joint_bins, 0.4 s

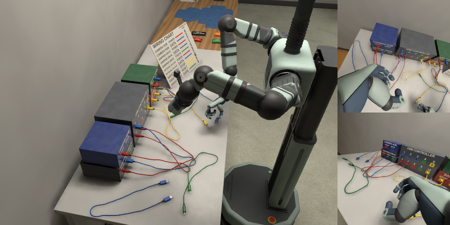R joints 116 -9 33 128 -3 52 11, 342 93 898, -13 57 -81, 97 23 0, 15, tips 14 20 91, 14 59 91, 5 36 62, -8 34 56. L joints 150 63 43 91 66 -42 1, 477 313 1153, -11 -84 -53, -64 -35 69, 15, tips 14 -20 90, 14 -58 92, 5 -36 63, -8 -34 55. Torso joints 763. Base. Camera 307 1198 1867, 18 -74 -65, -97 -23 -1

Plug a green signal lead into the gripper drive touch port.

128 129 127 129 126 128 126 47 128 128 128 128 128 128 128 128 128 128 128 128 128 128 129 129 128 129 129 45 128 128 128 128 128 128 128 128 128 128 128 128 128 131 174 128
